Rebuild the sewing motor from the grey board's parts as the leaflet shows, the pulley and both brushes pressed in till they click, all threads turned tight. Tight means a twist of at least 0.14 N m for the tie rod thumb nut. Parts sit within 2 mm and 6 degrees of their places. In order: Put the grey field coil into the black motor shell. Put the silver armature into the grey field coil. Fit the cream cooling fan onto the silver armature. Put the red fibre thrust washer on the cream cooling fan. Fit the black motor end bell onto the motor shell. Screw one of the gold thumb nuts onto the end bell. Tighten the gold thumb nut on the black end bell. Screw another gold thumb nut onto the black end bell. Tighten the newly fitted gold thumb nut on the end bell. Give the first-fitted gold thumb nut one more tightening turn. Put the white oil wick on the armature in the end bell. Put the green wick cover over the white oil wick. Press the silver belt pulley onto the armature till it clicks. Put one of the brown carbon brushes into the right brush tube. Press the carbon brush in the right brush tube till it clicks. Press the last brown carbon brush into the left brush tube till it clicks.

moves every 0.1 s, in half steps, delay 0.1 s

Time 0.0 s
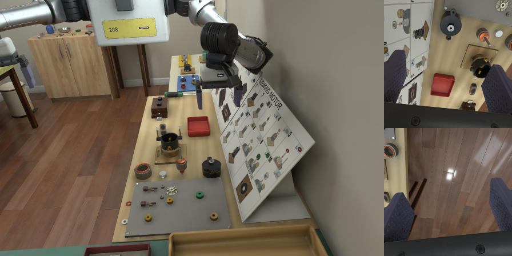C532 R386557394508600497409506459094e327529453 L513584417499600497400498491094e550571484

hold
L497502494501500498500
L493502484500498496500e493488484
L483506462500498488500e485472466
L476508439502496480500e472454444
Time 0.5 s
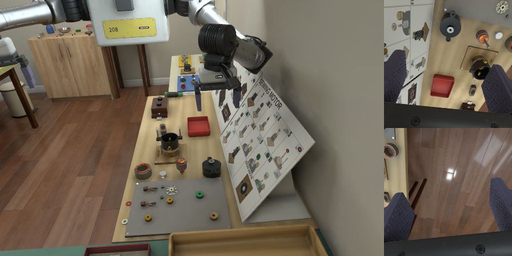C532 R386557394508600497409506459094e327529453 L512584415501600497400501491094e549570482

L469508419502494473500e455440427
L467504406500494468500e439426418
L473488400496492460500e429412416
L483466402492492451500e419400420
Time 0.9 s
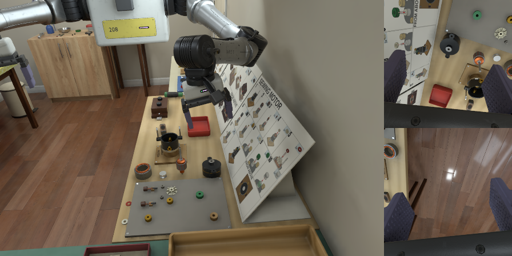C532 R386557394508600497409506459094e327529453 L505586398521598499403521487094e540558468

L496446409487492448500e417406432
L503438420485490451500
L505446440487492462500
L502462462492494474500
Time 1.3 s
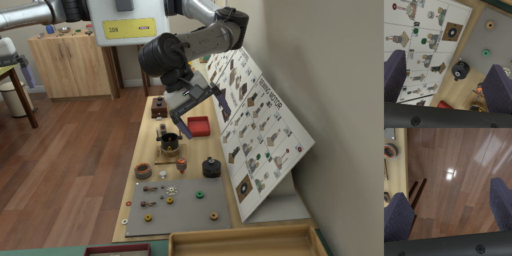C532 R386557394508600497409506459094e327529453 L505575380553584494417551477094e523540454

L502480480495498485500
hold
L501500498
hold
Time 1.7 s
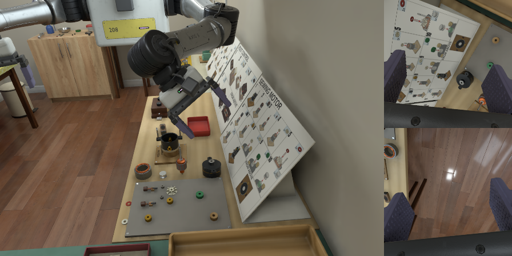C532 R386557394508600497409506459094e327529453 L505571376561579492422558475094e516536452

hold
B503500505
B511500518
B521500535
B531499551
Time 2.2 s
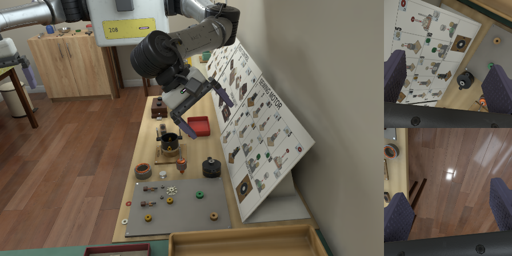C532 R389557392508600497410506457094e329529450 L508572376561579493423557473094e518536452

B538498563
B541496568
B540494568
B537493563
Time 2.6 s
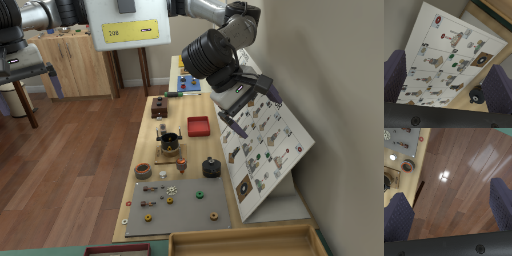C532 R416557372508600498418506443094e348529420 L537571377561579503428557461094e534536453

B530493552
B521494536
B510497518
hold
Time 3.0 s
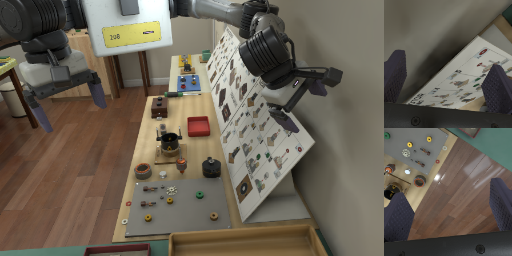C532 R442557358508600500428506431094e367529394 L560571381560579512435557450094e545536456

hold
hold
hold
hold
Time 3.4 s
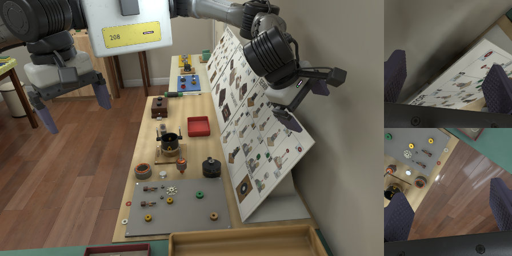C532 R443557358508600500429506430094e368529394 L561572382560579513435557450094e546536457

hold
hold
R503500502501498498500
R510504506503494495500
R520506514503490490500e500504500
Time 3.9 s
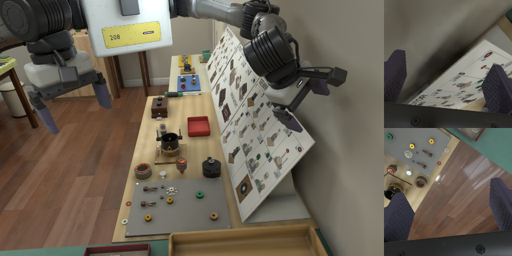C532 R444557358509600500429507430094e368529394 L561571382560579513436557449094e546536457

R529510522506484485500e500504500
R537510529507478481500e500504500
R546512536510474476500e503506499
R554510543511472469500e500508500
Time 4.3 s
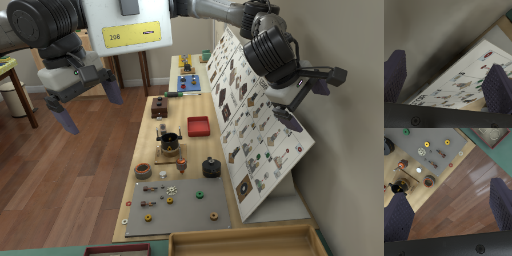C532 R450559363520598506440517422094e368530393 L561571382560579513436557449094e546536457

R558508551512470463500e500512500
R564504556513470459500e499516502
R567498563515470455500e499516502
R569492568516470449500e499516502
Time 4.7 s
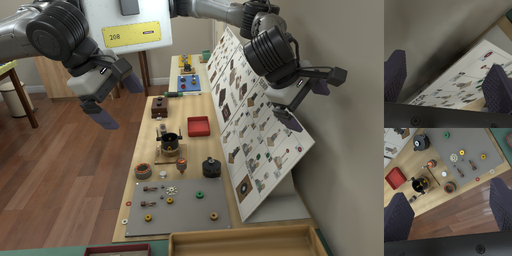C532 R463560374542588521466537414094e368532394 L561571382560579513436557449094e546536457

R570486571516474445500e500514500
R568478570516478442500e499518502
R567472567515484439500e499520502
R563464563515492439500e501522503
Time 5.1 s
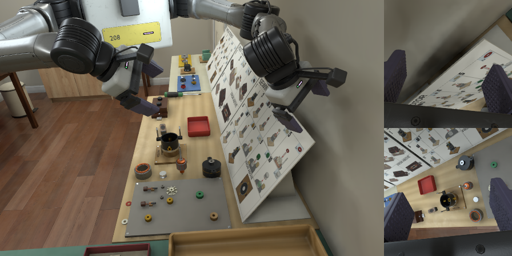C532 R477557388567563539499553415094e368535394 L561571382560579513436557450094e546537457

R557464552517502440500e498524503
R551462539516510442500e498522503
R545468526514518448500e498524503
R539476513515526455500e501522503
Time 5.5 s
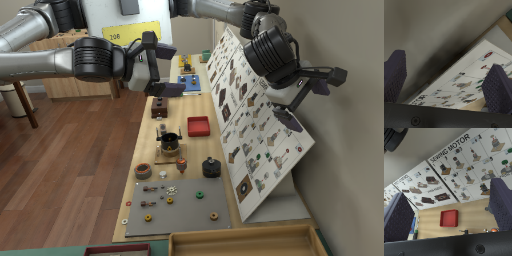C532 R489550398587527542521557421094e368539394 L561572382560579513436557449094e546536457

R534488501514534464500e501520503
R528504491511540477500e502522504
R522520487509544489500e502522504
R514538485509544501500e502518504
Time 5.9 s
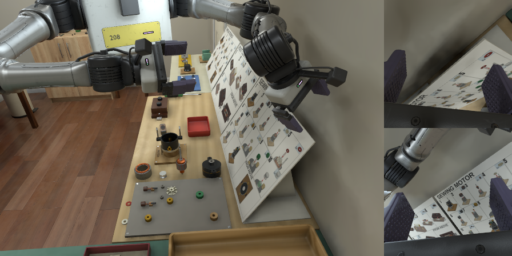C532 R496548398598504519514560421094e369544395 L561571382560579513436557449094e546536457

R505556487507544511500e505516503
R499572490505542524500e503514502
R489584498501538533500e506512501
R478594506501532542500e506508501
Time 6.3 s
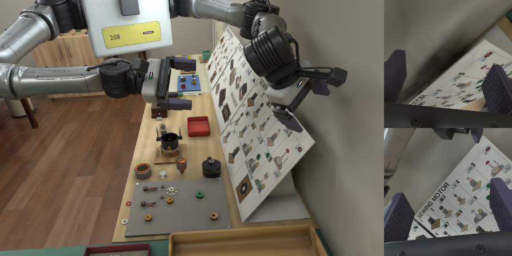C532 R496561396598514489483563424094e369547395 L561572382560579513436557449094e546536457

R469598514499524548500e506508501
R461600523499518553500e506508501
R451598532500512556500e504506500
R444590536499506557500e509504501
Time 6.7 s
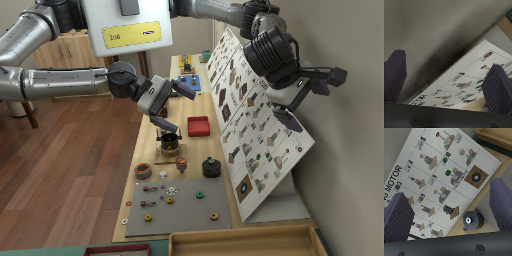C532 R489581399585546474450550429094e370549396 L561571382560579513436557450094e546536457

R438586542499500557500e507504500
R437574544500496556500e507504500
R434564545501492554500e506506501
R436554541501490549500e504504500
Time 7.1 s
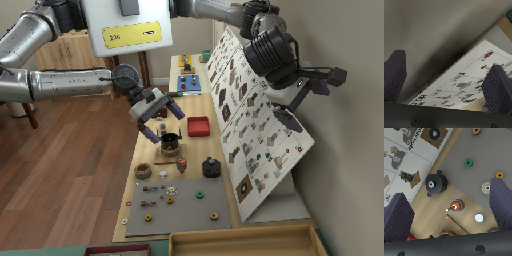C532 R476598408560576474435526429094e371551396 L561572382560579513436557450094e546536457

R438546538502488543500e504502500
R446536533501490538500e505500499
R452526527501490533500e504502500
R461518523501490526500e504500500
